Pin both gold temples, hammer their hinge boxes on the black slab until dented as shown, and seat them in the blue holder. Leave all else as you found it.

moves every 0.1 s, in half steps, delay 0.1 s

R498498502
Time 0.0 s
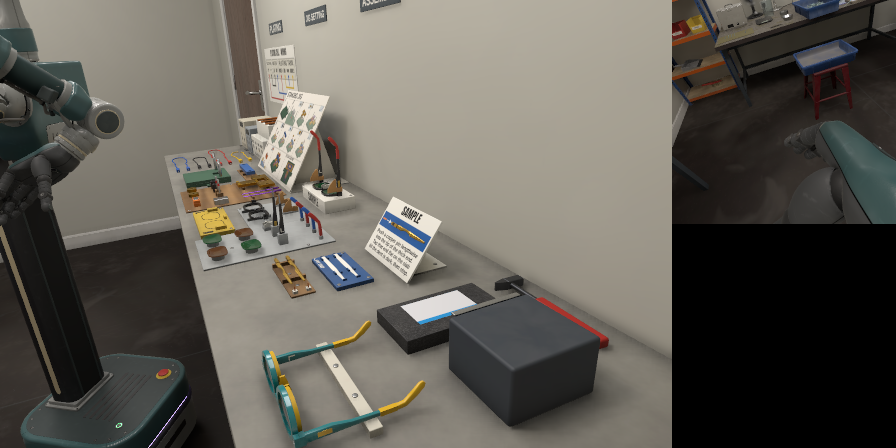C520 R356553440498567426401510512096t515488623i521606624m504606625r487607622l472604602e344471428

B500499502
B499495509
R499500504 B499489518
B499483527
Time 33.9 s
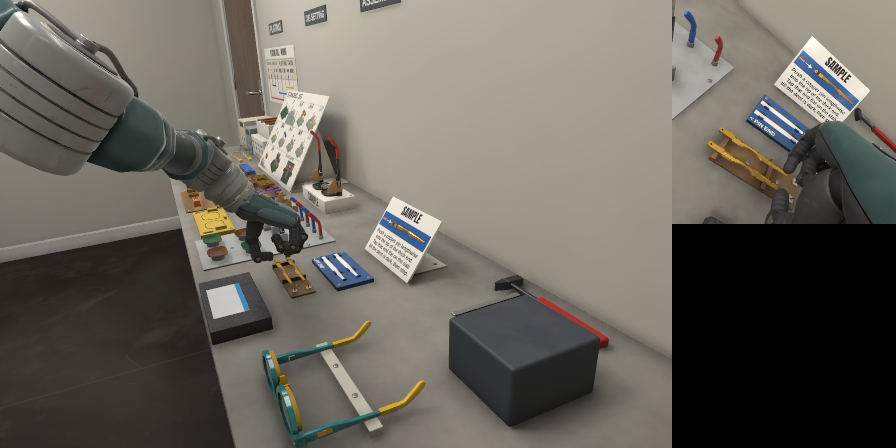C520 R469583432500600500593500538008t518529606i518561607m506543574r490540566l479539559e441504345

R492508525503500494500t501510497i501493497m500500499r500500499l500500499
R487518545504500490500t500501500i500501500m500500501r500500501l500500501
R482524560504500486500t500499501m500500501r500500501l500500501
R480526564506500487500i499505502l500500501e488540553
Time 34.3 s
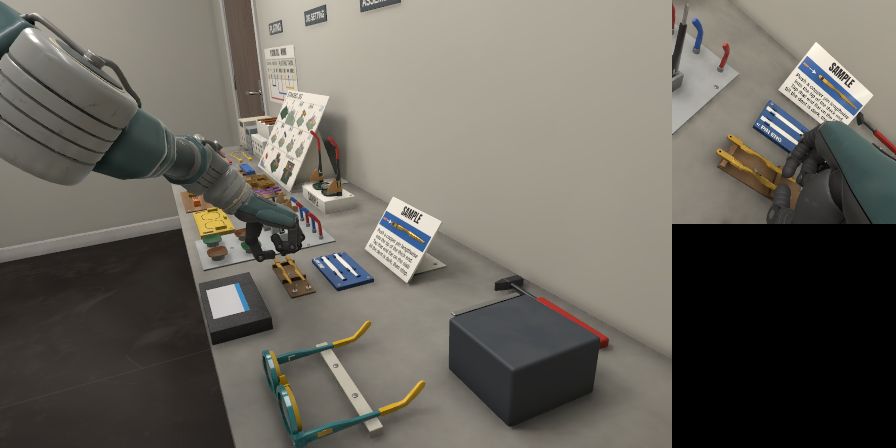C520 R468585438505600502593495538004t518533605i519559606m506544574r490540566l479539560e439510351

R481526558506500491500
R487522543503500492500
R490518527
R492514513
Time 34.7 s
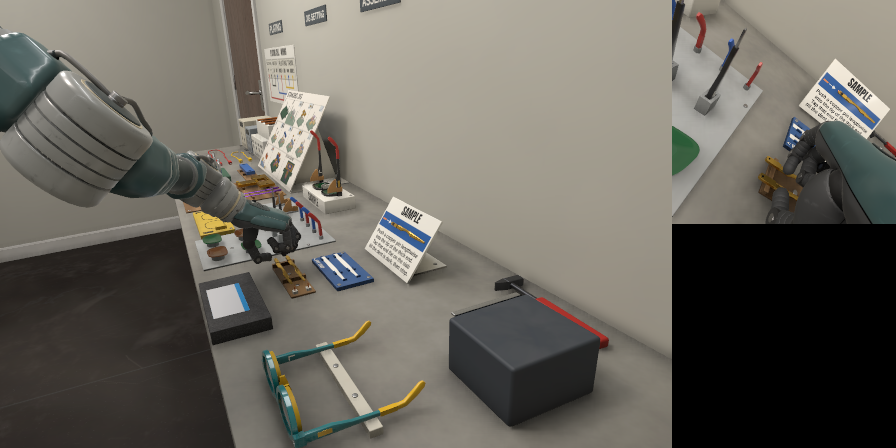C520 R465591449511599505592488537007t518531607i518562608m506544574r490540566l478539560e437516360

R495510503
R496506499
R498502500
hold
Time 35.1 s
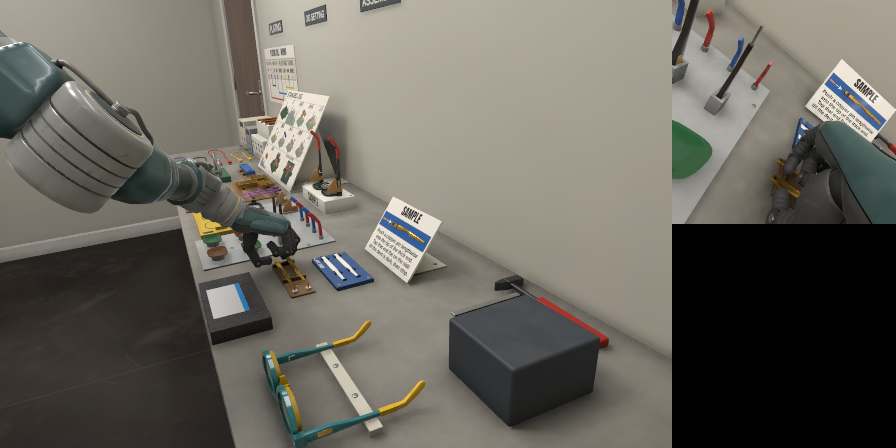C520 R465593450511599505592488537007t518531607i518562608m506544574r490540566l478539560e436517360

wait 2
Rt500505500i501495500
hold
Ri501495500
Rt500502500i500495500
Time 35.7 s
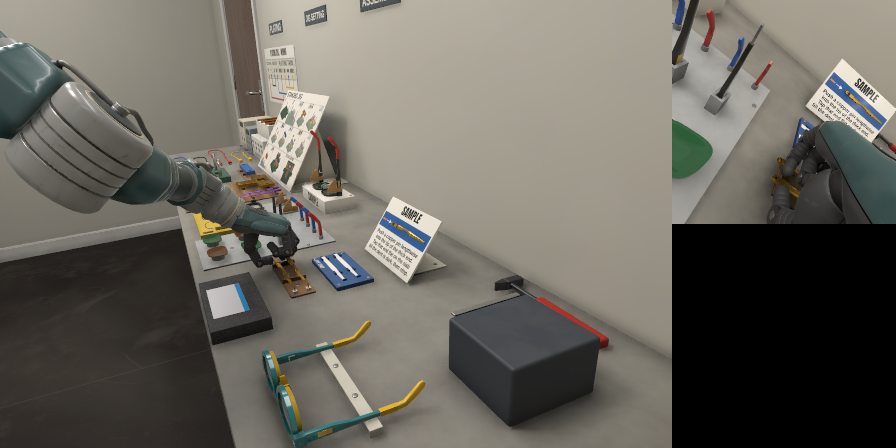C520 R465593450511599505592488537001t518535607i519558608m506544574r490540566l478539560e436517360

Ri500495500
Rt500501500i501495500
Rt500498499i500499499
Rt500502498i500498498m500500498r500501498l500500498
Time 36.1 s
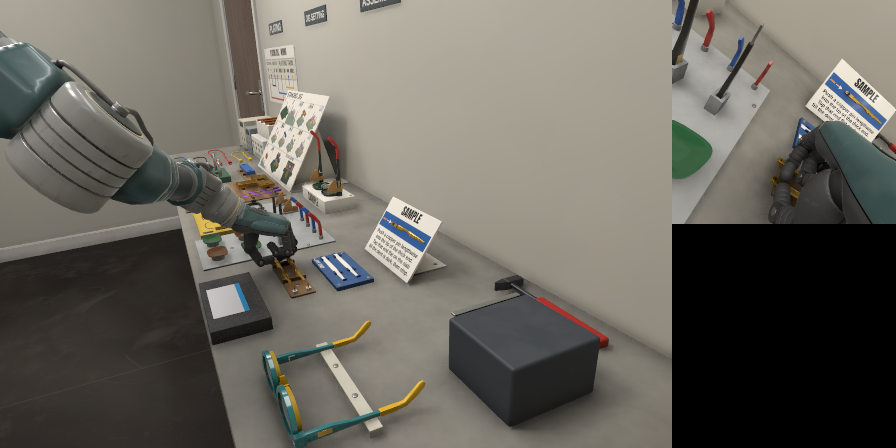C520 R465593450511599505592488537000t518536607i519554609m506544574r490540566l478539560e436517360

Ri500498498m500500497r500500497l501500497
Rt500504498i500496498m500500497r500500497
Ri501496498m500500497r500500497l501501497
Rm500500497r500500497
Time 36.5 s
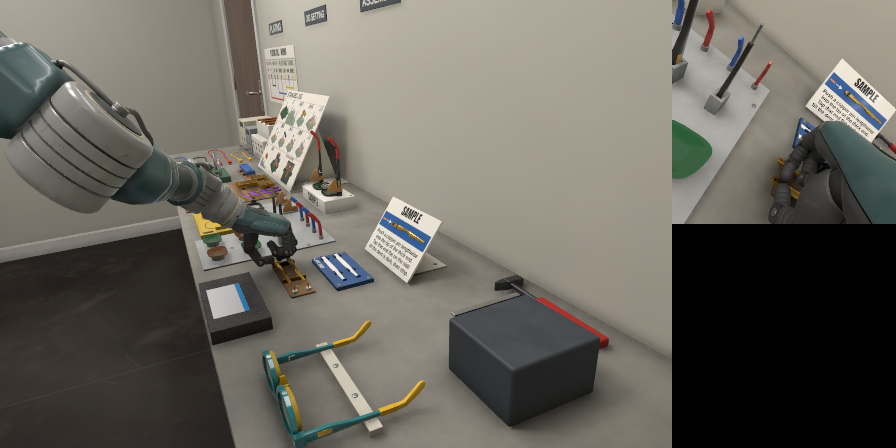C520 R465593450511599505592488537000t518536606i519554608m507544571r490540563l479539557e436517360

Rm500500497r500500497l500500498
Rm500500497r500500497l500500498
hold
R498496500m500500497r500501498l500501498
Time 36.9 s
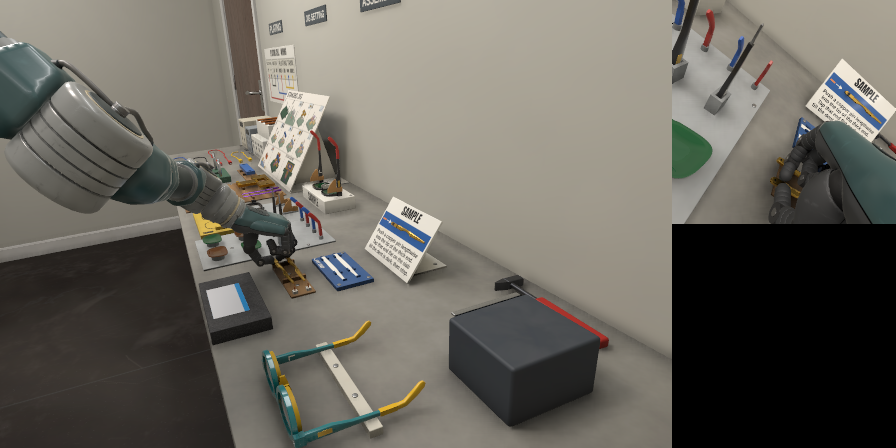C520 R465593450511599505592488537000t518536606i519554608m507544567r490540560l479540554e436517360

R498492500
R498488500
R496484501r499501499
R495480495500490500500
